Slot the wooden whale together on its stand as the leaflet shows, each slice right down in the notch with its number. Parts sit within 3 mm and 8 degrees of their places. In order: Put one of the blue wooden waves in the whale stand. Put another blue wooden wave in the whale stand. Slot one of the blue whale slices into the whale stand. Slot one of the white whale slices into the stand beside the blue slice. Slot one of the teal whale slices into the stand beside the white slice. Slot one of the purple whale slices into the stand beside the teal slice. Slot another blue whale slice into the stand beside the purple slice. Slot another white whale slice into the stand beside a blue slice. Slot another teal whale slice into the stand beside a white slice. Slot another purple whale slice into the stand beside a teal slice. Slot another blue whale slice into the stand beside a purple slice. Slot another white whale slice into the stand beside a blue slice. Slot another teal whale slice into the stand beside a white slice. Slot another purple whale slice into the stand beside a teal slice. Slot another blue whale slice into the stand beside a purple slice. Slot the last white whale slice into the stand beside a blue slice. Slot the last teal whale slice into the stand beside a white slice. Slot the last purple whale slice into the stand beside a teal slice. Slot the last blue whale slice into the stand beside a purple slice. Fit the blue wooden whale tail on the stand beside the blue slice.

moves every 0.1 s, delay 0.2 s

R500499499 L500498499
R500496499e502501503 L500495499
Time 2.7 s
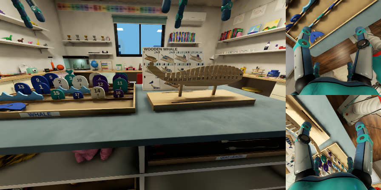C520 R526477312500600500403500475126t500427623i572500623m500572623r428500623e592414284 L411474322500600500596500526126t500573623i573500623m500427623r427500623e389434254 E485520

R500488499e505500508 L501488499e496501503
R501480499e507496511 L501480499e495499505
R501474499e506493511 L500475499e497493505
R500472499e505493511 L500472499e499490504
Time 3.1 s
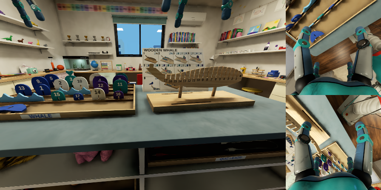C520 R526477312500600500403500475126t500427623i572500623m500572623r428500623e594418286 L412474322500600500596500526126t500573623i573500623m500427623r427500623e388438256 E485520

R500474499e504493510 L500474499e500489504
R500479499e503494510 L500479499e499489503
R500485500e503496511 L500485499e498492503
R501492500e503502511 Le497498503
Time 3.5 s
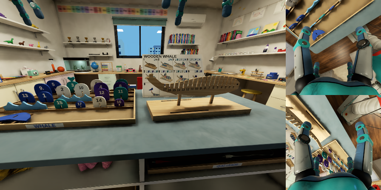C520 R526476312500600500403500475126t500427623i572500623m500572623r428500623e595424291 L411473322500600500596500526126t500573623i573500623m500427623r427500623e388442258 E485520

Re502505507 L500498500
hold
hold
hold
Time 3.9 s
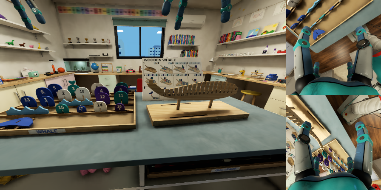C520 R526478313500600500403500475126t500427623i572500623m500572623r428500623e596429294 L411475322500600499596500526126t500573623i573500623m500427623r427500623e387446258 E485520

hold
B500500497
B499500492
B499500484
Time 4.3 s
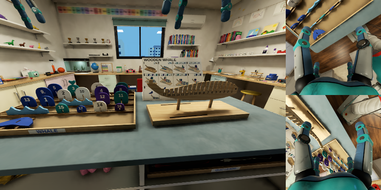C520 R526478312500600500403500475126t500427623i572500623m500572623r428500623e596429294 L411475322500600500596500526126t500573623i573500623m500427623r427500623e387445258 E485520

B499500477
L502498499 B498499472
B498498467
R501499499 B498497461
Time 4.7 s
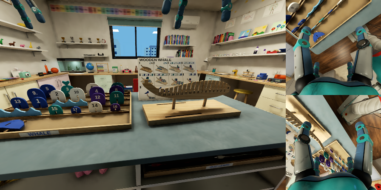C520 R526478312500600500403500475126t500427623i572500623m500572623r428500623e596429294 L412475322500600500596500526126t500573623i573500623m500427623r427500623e387445258 E485520

B497496456
B496494451
B496493445
B496491439
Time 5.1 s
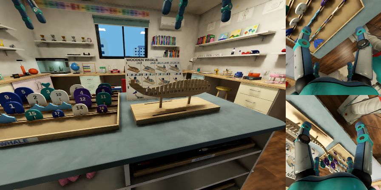C520 R526478312500600500403500475126t500427623i572500623m500572623r428500623e596429294 L412475322500600500596500526126t500573623i573500623m500427623r427500623e387446259 E485520

R501499500 L501499501 B496489433
B496487429
B495485426
L501499499 B495483422
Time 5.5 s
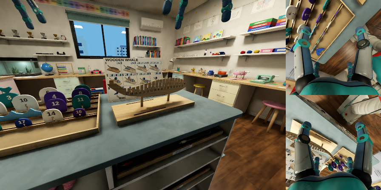C520 R526478312500600500403500475126t500427623i572500623m500572623r428500623e596429294 L412475322500600500596500526126t500573623i573500623m500427623r427500623e388445259 E485520

B496481415
B497478412
R501499500 L501499501 B497476410
B498474406
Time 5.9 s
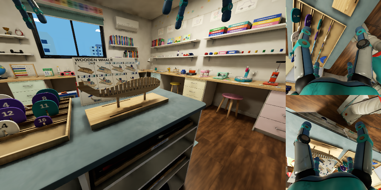C520 R526478312500600500403500475126t500427623i572500623m500572623r428500623e596429294 L412475322500600500596500526126t500573623i573500623m500427623r427500623e387445259 E485520

B499471404
B499468407
B499466414
B499463417
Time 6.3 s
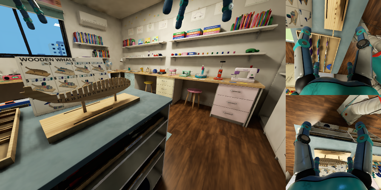C520 R527478312500600500403500475126t500427623i572500623m500572623r428500623e596429294 L412475322500600499597500526126t500573623i573500623m500427623r427500623e388445259 E485520

B498459421
R501499501 B498457424
B498454420
B498451425
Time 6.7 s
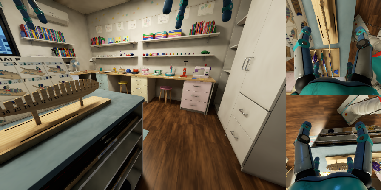C520 R527478312500600500403500475126t500427623i572500623m500572623r428500623e597429294 L412475322500600500596500526126t500573623i573500623m500427623r427500623e388445259 E485520

R501500501 B498448438
B497445441
B497442442
B497440441
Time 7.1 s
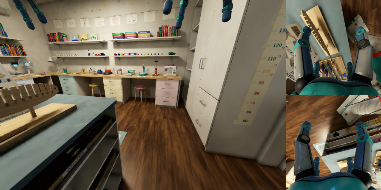C520 R527478312500600500403500475126t500427623i572500623m500572623r428500623e597429294 L412475322500600500596500526126t500573623i573500623m500427623r427500623e388445259 E485520

B497437446
L500499500 B497435457
B496432464
B496429470
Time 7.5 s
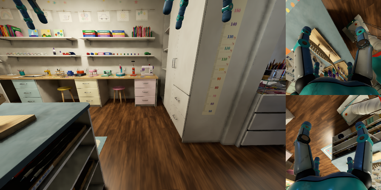C520 R527478313500600500403500475126t500427623i572500623m500572623r428500623e597429294 L412475322500600500596500526126t500573623i573500623m500427623r427500623e388445259 E485520

B495428469
B495426469
B496424481
L499499499 B496423489
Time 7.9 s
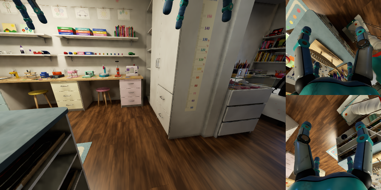C520 R527478312500600500403500475126t500427623i572500623m500572623r428500623e596429294 L412475322500600500596500526126t500573623i573500623m500427623r427500623e387446259 E485520

B496421496
B495421495
B495421491
B494422478
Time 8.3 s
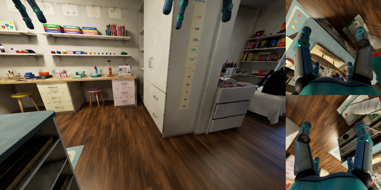C520 R527478312500600500403500475126t500427623i572500623m500572623r428500623e597429294 L412475322500600499596500526126t500573623i573500623m500427623r427500623e387445258 E485520

B493422476
B490422481
B483423479
B476423477
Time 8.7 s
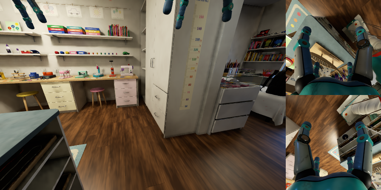C520 R527478312500600500403500475126t500427623i572500623m500572623r428500623e597429293 L412475322500600499596500526126t500573623i573500623m500427623r427500623e388445258 E485520

B469424477
B462425477
B456425477
B450426477
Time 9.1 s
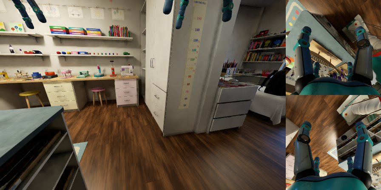C520 R527478312500600500403500475126t500427623i572500623m500572623r428500623e597429294 L412475322500600499596500526126t500573623i573500623m500427623r427500623e387445258 E485520

B445427477
B439429476
B436430476
B432431477
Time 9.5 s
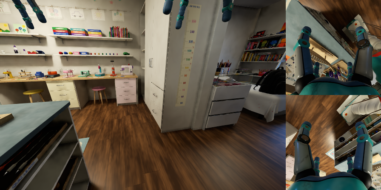C520 R527478312500600500403500475126t500427623i572500623m500572623r428500623e597429294 L412475322500600500596500526126t500573623i573500623m500427623r427500623e388445258 E485520

B429432477
B427433477
B425435477
B424436477
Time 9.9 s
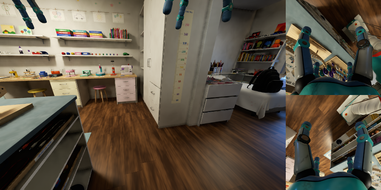C520 R527478312500600500403500475126t500427623i572500623m500572623r428500623e597429294 L412475322500600500596500526126t500573623i573500623m500427623r427500623e388445258 E485520

B424437477
B425439477
L500498499 B427440477
B428441477
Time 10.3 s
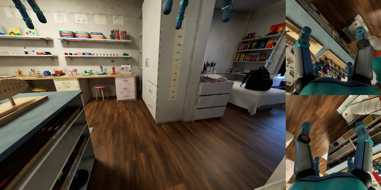C520 R527478312500600500403500475126t500427623i572500623m500572623r428500623e597429294 L412475322500600500596500526126t500573623i573500623m500427623r427500623e387445259 E485520

B431442477
B434443477
B439444477
B444445477
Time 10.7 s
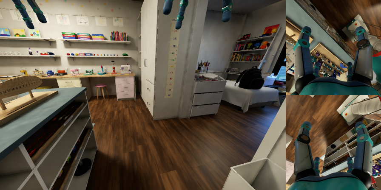C520 R527478312500600500403500475126t500427623i572500623m500572623r428500623e597429294 L412475322500600500596500526126t500573623i573500623m500427623r427500623e388445259 E485520

B449446477
B454447477
B461447478
R499499500 B468448478
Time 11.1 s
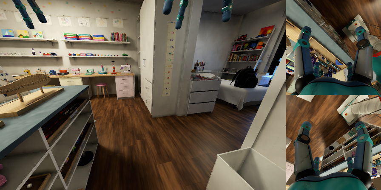C520 R527478312500600500403500475126t500427623i572500623m500572623r428500623e597429294 L412475322500600500596500526126t500573623i573500623m500427623r427500623e388445259 E485520

L499500501 B474448477
B481448477
B489448477
hold
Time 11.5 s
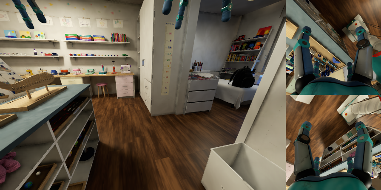C520 R526478312500600500403500475126t500427623i572500623m500572623r428500623e596429294 L412475322500600500596500526126t500573623i573500623m500427623r427500623e387445259 E485520

hold
hold
hold
hold
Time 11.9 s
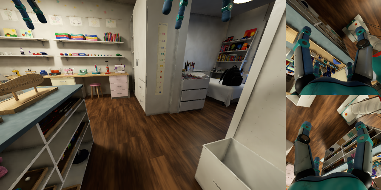C520 R526478313500600500403500475126t500427623i572500623m500572623r428500623e596429294 L412475322500600499597500526126t500573623i573500623m500427623r427500623e387445258 E485520

hold
hold
hold
hold
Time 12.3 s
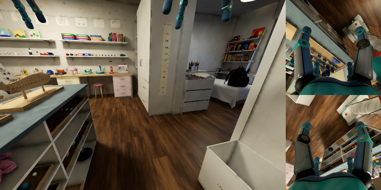C520 R526478312500600500403500475126t500427623i572500623m500572623r428500623e596429294 L412475322500600500596500526126t500573623i573500623m500427623r427500623e387445259 E485520

hold
B500500502 E506500
E525499
E555498
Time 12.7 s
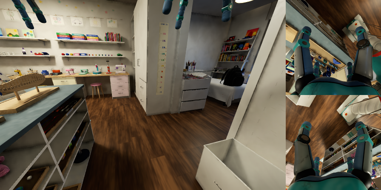C520 R527478312500600500403500475126t500427623i572500623m500572623r428500623e597429294 L412475322500600500597500526126t500573623i573500623m500427623r427500623e387445259 E486520

E589497
E618496
E638495
E646494
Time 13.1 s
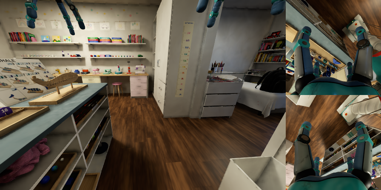C519 R552478299500600500400500507126t500427623i572500623m500572623r428500623e612429259 L446475344500600500600500494126t500573623i573500623m500427623r427500623e403446292 E504519

E642495
E626495
E599496
E564498
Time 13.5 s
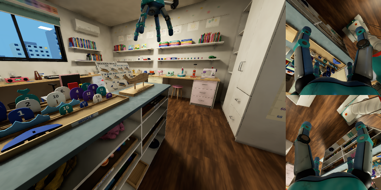C518 R583479255500600500422500563126t500427623i572500623m500572623r428500623e610429188 L522476353500600500579500438126t500573623i573500623m500427623r427500623e457446335 E539518

hold
hold
hold
hold
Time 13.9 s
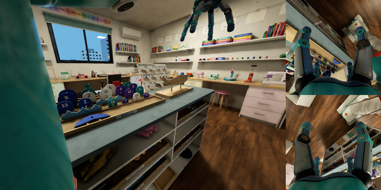C518 R587479236500600500438500578126t500427623i572500623m500572623r428500623e599430165 L549476345500600500563500423126t500573623i573500623m500427623r427500623e481446341 E551517

hold
hold
L489503500500494500500t500498500i498500500m500502500r502500500e487498505
L478509502500487500500t500490500i490500500m500510500r510500500e473498511
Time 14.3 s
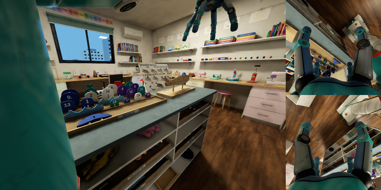C518 R587479236500600500438500578126t500427623i572500623m500572623r428500623e598430164 L550476344500600500563500422126t500573623i573500623m500427623r427500623e482446341 E552517

L465515505500480500500t500488500i488500500m500512500r512500500e461499515
L456520507500475500500t500490500i489500500m500511500r511500500e453504517
L450523508500472500500t500493500i489500500m500511500r511500500
L447524508500470500500t500494500i489500500m500511500r511500500
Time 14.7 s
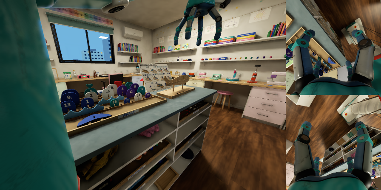C518 R587479236500600500438500578126t500427623i572500623m500572623r428500623e598430164 L536483346500600500582501442108t500561623i561500623m500439623r439500623e466446347 E552517

L445525508499468500500t500495500i489500500m500511500r511500500
L445525508499468500500t500494500i489500500m500511500r511500500
L445526509500468500500t500493500i489500500m500511500r511500500
L446526509500468500500t500492500i488500500m500512500r512500500
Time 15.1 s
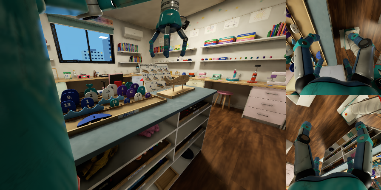C518 R587479236500600500438500578126t500427623i572500623m500572623r428500623e598430164 L513494350500600500599500485088t500554624i548500623m500452624r452500623e442450350 E552517

L446525509500468500500t500492500i488500500m500512500r512500500
L446525509500468500500t500492500i488500500m500512500r512500500
L446525508500468500500t500490500i487500500m500513500r513500500
L446525508500468500500t500488500i487500500m500513500r513500500
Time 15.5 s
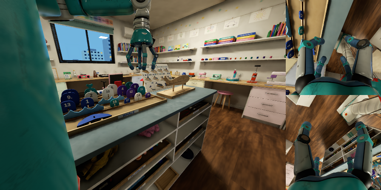C518 R587479236500600500438500578126t500427623i572500623m500572623r428500623e598430164 L490506354500600500595500532064t500544624i534500624m500466624r466500624e418453345 E552517

L446525509500469500500t500487499i489500499m500511499r511500499
L446525509499469500500t500487499i493500499m500507499r507500499
L446526508499468500500t500487500i496500500r504500500
L446526509500468500500t500497499i494500498m500506498r506500498
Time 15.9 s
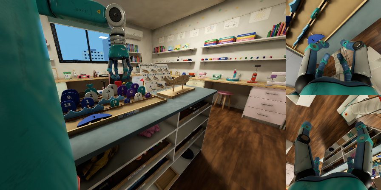C518 R587479236500600500438500578126t500427623i572500623m500572623r428500623e599430164 L467517357500600500569500572036t500529623i521500623m500479623r479500623e399453333 E552517

L448524509500470501500t500490495i481500491m500519491r519500491
L450523508500471501500t500498499i498500499m500502499r502500499e482498476
L457520507500475500500t500490497i491500496m500508496r509500496
L467515505500481500500t500503503i510500505m500491505r490500505
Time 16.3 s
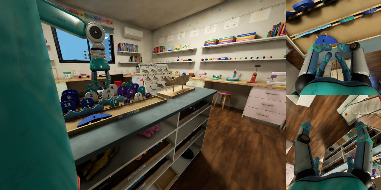C518 R587479236500600500438500578126t500427623i572500623m500572623r428500623e598430164 L444528361500600500529500596015t500518620i510500619m500490619r490500619e389450321 E552517

L481508503500489500500t500501501i502500501m500499501r498500501
L494502501t500503503i508500504m500492504r492500504
Li505500502m500495502r495500502
Lt500500501
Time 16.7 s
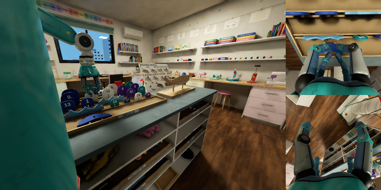C518 R587479236500600500438500578126t500427623i572500623m500572623r428500623e598430164 L435533362500600500511500599020t500519622i515500622m500486621r485500622e387450317 E552517

hold
Li501500500r499500500
hold
L500498499
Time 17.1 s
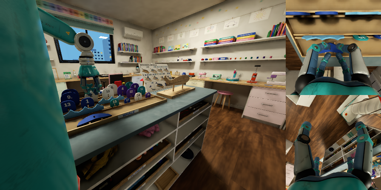C518 R587479236500600500438500578126t500427623i572500623m500572623r428500623e598430164 L435533362500600500512500599024t500519623i519500623m500481623r481500623e387450317 E552517

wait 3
B495500500
B485500500
B475500500
B474500500
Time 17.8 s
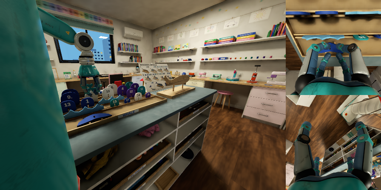C518 R587479236500600500438500578126t500427623i572500623m500572623r428500623e597429163 L435533362500600499512501599024t500519623i519500623m500481623r481500623e385449315 E552517

L498498499 B484500500
hold
hold
hold
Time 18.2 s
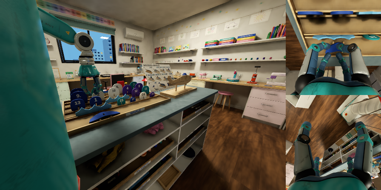C518 R587478236501600500438500578126t500427623i572500623m500572623r428500623e599430165 L435532362501600500512500599024t500519623i519500623m500481623r481500623e388450317 E552517

hold
hold
hold
hold
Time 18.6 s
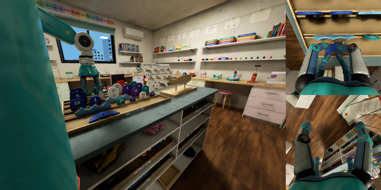C518 R587478236500600500438500578126t500427623i572500623m500572623r428500623e599430165 L435532362500600500512500599024t500519623i519500623m500481623r481500623e387450317 E552517

hold
hold
hold
hold
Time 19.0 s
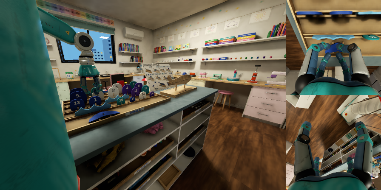C518 R587479236500600500438500578126t500427623i572500623m500572623r428500623e599430164 L435532362500600500512500599024t500519623i519500623m500481623r481500623e387450317 E552517

L499509500
L498520501
L498526502
L498527502
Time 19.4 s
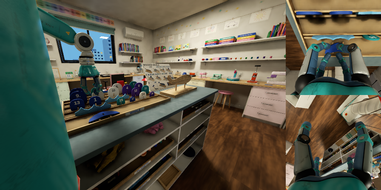C518 R587479236500600500438500578126t500427623i572500623m500572623r428500623e598430164 L435535362500600500511500599024t500519623i519500623m500481623r481500623e388450318 E552517

L498527501500499500500
L498526501t500499500i499500500m500501500r501500500
L499522501t500495498i494500498m500506498r506500498
L499517500t500498500i498500500m500502500r502500500
